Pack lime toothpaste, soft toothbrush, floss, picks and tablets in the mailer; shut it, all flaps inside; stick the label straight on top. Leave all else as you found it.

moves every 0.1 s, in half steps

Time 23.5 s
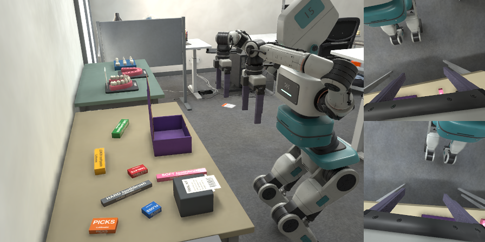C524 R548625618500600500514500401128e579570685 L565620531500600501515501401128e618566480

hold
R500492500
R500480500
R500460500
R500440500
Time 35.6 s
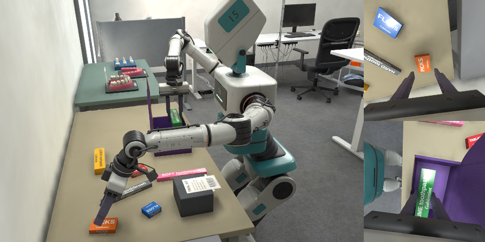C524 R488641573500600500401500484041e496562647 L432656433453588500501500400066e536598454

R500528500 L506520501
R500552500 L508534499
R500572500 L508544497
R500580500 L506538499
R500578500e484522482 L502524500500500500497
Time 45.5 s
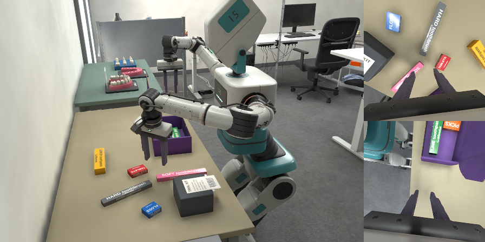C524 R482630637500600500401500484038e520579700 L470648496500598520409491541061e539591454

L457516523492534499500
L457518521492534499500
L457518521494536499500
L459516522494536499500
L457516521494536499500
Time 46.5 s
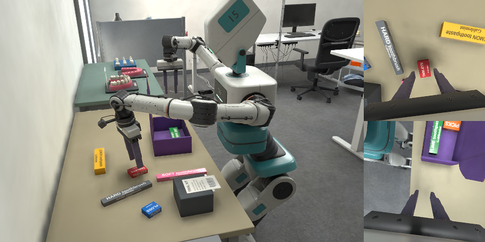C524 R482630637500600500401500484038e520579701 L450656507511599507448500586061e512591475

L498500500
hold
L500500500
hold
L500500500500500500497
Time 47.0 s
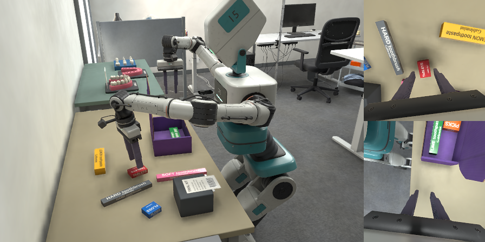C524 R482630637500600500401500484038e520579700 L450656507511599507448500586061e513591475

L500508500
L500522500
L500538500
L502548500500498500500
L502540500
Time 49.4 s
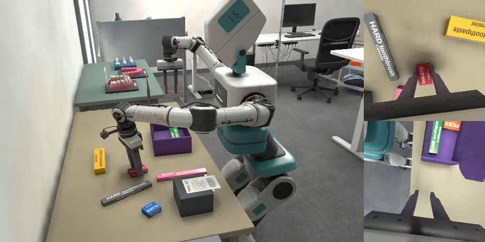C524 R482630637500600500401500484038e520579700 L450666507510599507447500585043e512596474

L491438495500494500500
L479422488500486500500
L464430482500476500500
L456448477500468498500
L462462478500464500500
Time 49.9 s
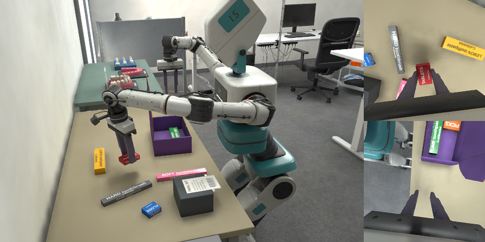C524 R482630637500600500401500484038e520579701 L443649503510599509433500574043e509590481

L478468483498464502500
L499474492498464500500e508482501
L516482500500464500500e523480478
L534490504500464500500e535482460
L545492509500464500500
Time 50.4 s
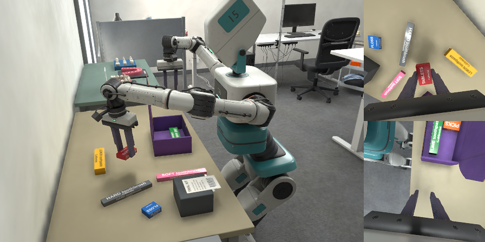C524 R482630637500600500401500484038e520579701 L443643502506599511413500550043e513586478

L559496517500466500500
L566498520500466500500
L570500520500464500500
L570500520502462500500e553488460
L570500520502462498500
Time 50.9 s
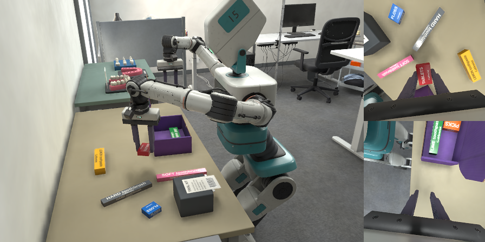C524 R482630637500600500401500484038e520579700 L462642507501599512401499514043e527583464

L570500520500464498500
L570500520500464498500
L568498522500464498500
L562500525500464498500e538492482
L555500528502464500500e531490489
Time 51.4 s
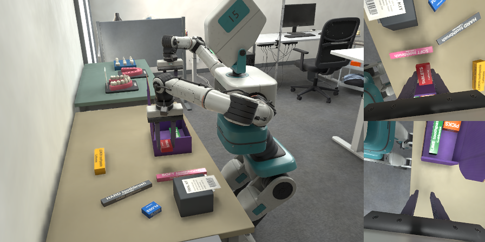C524 R482630637500600500401500484038e520579700 L481642513497599512402499479043e540582457

L545498533502464500500e521488496
L534498538500464498500
L523500545500464498500
L514498552502464498500
L504498557502464498500
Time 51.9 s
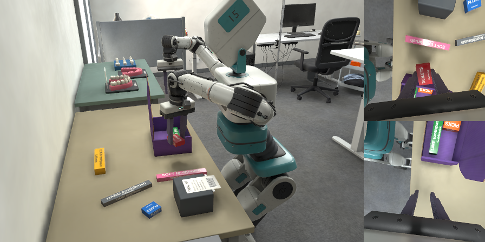C524 R482630637500600500401500484038e520579701 L490642524493599510416500446043e541577459

L493498562500464500500e467462543
L486498567500464500500e464456554
L482496570502464500500e461460560
L478496570502464500500e461466562
L478498570500464500500e462468566
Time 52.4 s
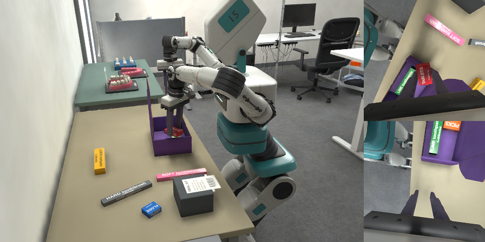C524 R482630637500600500401500484038e520579700 L486641543490599507439500421043e531566474

L478498570500464500500e464470570
L480496570502464500500e470472571
L480496570502464502500e474474574
L480498570502464502500e475480576
L480498572502464500500e477484578
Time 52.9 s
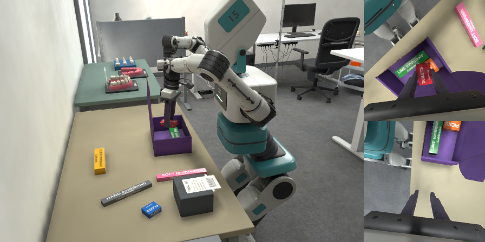C524 R482630637500600500401500484038e520579700 L480641563488599503471500404043e522559496

L478498570502464500500e481488578
L480498570502464500500
L480498568500464502500
L474500568500464502500
L471502563502468500500
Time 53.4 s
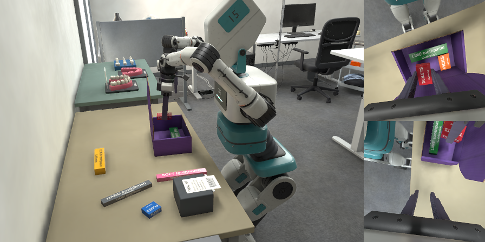C524 R482630637500600500401500484038e520579700 L475640580488599499502499400043e517558519

L468506537502480500500e488512549
L469510511502492502500
L480506500
L492502499500500500500
hold
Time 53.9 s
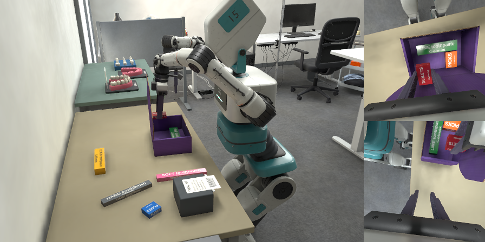C524 R482630637500600500401500484038e520579700 L468642587488599498515500401043e515560526

hold
hold
L500512500
L500528500
L502554500
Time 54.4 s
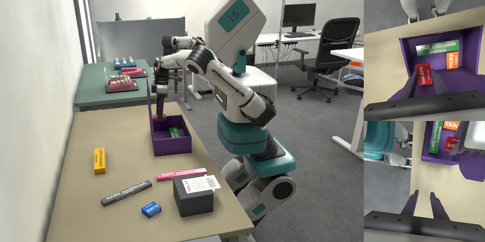C524 R482630637500600500401500484038e520579701 L468646587488599498516500401043e514561526

L502574500e485520506
L500582500e485522510
L500578500e483524510
L500558500
L502536500500500500510
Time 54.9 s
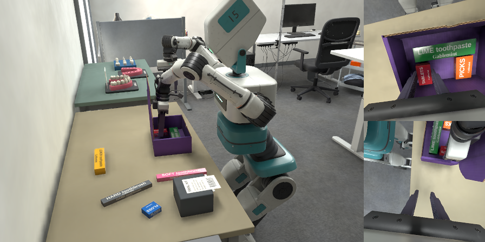C524 R482630637500600500401500484038e520579701 L468665587488599498515500401043e509568529

L500516500
hold
hold
hold
hold
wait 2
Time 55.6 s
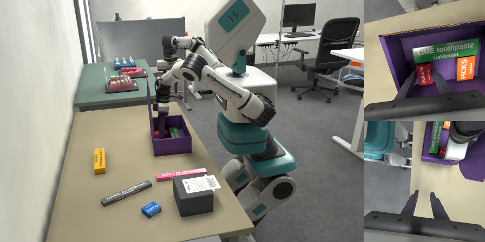C524 R482630637500600500401500484038e520579700 L468667587488599498516500401053e508568529

L500484500
L500464500
L500438500
L500418496500500500507e524468487
L507414477500498502500e531458473
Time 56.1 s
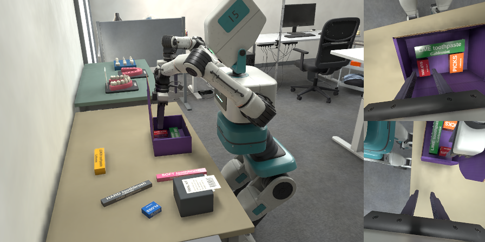C524 R482630637500600500401500484038e520579700 L468651586487599498516500401053e512564526

L517426456500494502500e535458456
L526458428500490500500e537464438
L534486409498488502500
L535496401498488502500
L535496403498488502500
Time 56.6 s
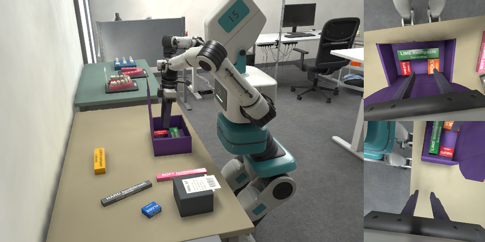C524 R482630637500600500401500484038e520579701 L476643564485599497525500403060e523554508

L535498401498488502500e548482427
L537498402498488502500e553488425
L535498401498486502500e542512414
L529500401496486502500e535532405
L520500398496488502500e535540407
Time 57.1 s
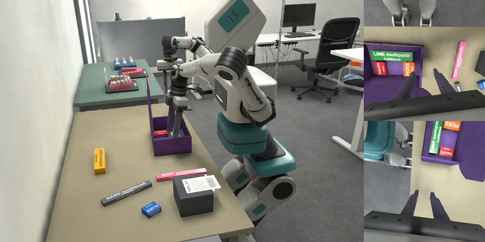C524 R482630637500600500401500484038e520579701 L485643539483598494536500407060e535555483

L512500397498488502500e536548411
L500502395498486502500e535552419
L490506396496486502500e530558429
L479506397496486502500e527560439
L475506397498488502500
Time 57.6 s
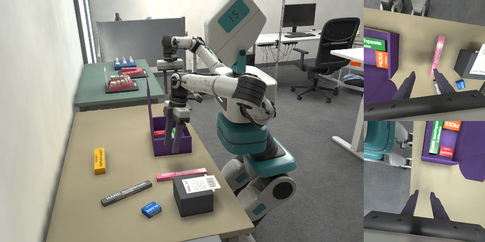C524 R482630637500600500401500484038e520579701 L483644508482598490548500412060e545571461

L473506396498488502500e527556455
L473506396496486502500e522550464
L473506396496486504500
L473506398496488504500e521544474
L473506396496488504500
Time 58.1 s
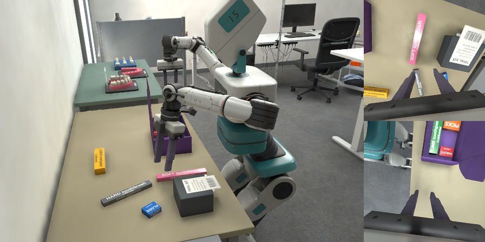C524 R482630637500600500401500484038e520579701 L476646480481597487558500418060e553585451

L473506396498488502500
L475506399498488502500
L475510401498488504500
L478524411498488504500
L482538428496490504500
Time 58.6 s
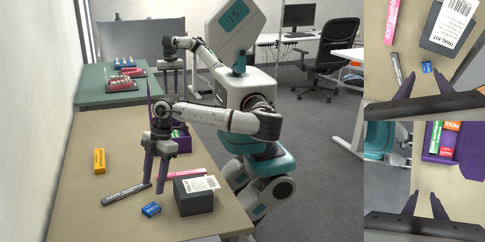C524 R482630637500600500401500484038e520579701 L470650453481597484567501426060e555592448

L489540458
L495534487
L498520500
L500506502500500500500
L500500500
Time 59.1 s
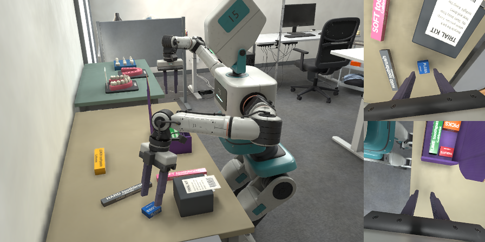C524 R482630637500600500401500484038e520579701 L469656449481597482568500426060e555595447

hold
hold
L500508502500500500497
L500520502
L500536500
L500546500500500500497
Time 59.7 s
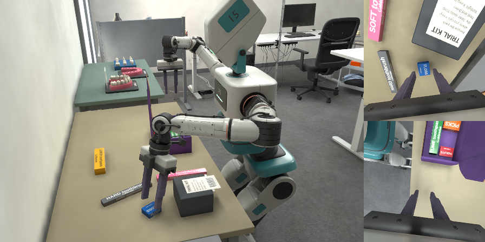C524 R482630637500600500401500484038e520579700 L469661450481597482568500426057e555596447

L500540500500500500497
L500526500500500500497
L500512500500500500497
Le500510498
hold
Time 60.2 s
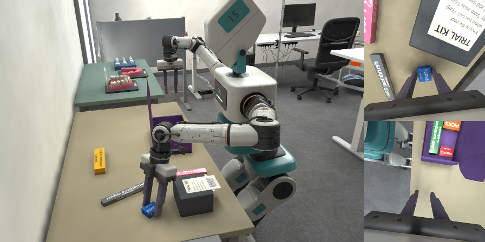C524 R482630637500600500401500484038e520579701 L469667450481597482568500426051e555598446

L500500500500500500497
hold
L500498500500500500497
hold
L500500500500500500497
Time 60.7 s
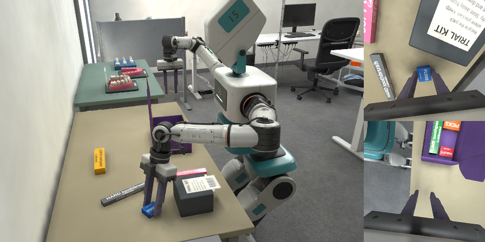C524 R482630637500600500401500484038e520579701 L469667450481597482568500426045e555599446

hold
L500500500500500500497
hold
L500500500500500500497
hold
L500500500500500500497
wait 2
L500484500
L500464502
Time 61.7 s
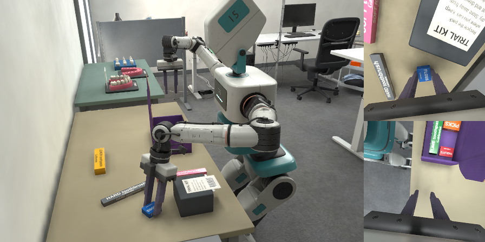C524 R482630637500600500401500484038e520579700 L469666449481597482568500426041e555599446

L502442518500504500500
L506432539500510500500
L511446568500518500500
L516470592500522500500e500482504
L516480604500524500500e493478507
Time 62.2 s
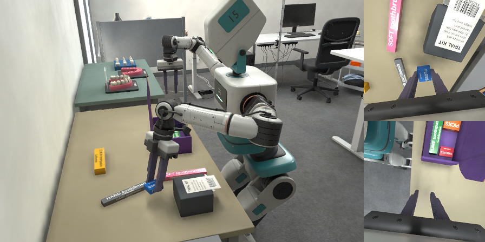C524 R482630637500600500401500484038e520579700 L471652464478596485558500419041e555594447

L516480606500526500500e487478509
L516482604502528498500e479478512
L516482604502526498500e474474515
L516482606502526500500e472470519
L516482606500526500500
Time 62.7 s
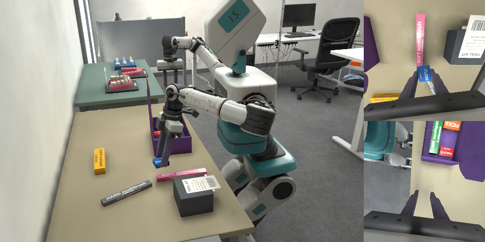C524 R482630637500600500401500484038e520579700 L476646493475596490536500407041e549587451

L514482604500524498500
L512484606502522498500
L506486607502518500500e451460543
L502488607502514500500e446456554
L496490606502508500500e442458564
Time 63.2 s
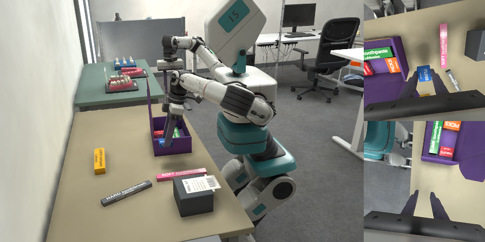C524 R482630637500600500401500484038e520579700 L479642523474596495518499402041e535576463

L492494606502504500500e440464572
L488494607e441468578
L486494605e444472584
L486494605e450478587
L486496605e456484590
